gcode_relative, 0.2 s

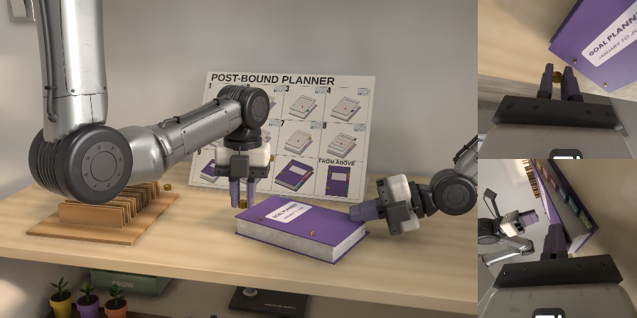R 146 -221 807, 44 84 -32, -15 -29 -95, 0. L 195 -13 843, 0 0 -100, -41 -91 0, 17. Base. Camera -636 216 1184, 92 -25 -29, -26 -96 -1

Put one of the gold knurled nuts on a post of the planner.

T2 G91 G1 X-29.7 Y-33.8 Z0.0 A-0.1 B0.1 C17.2 S0.0
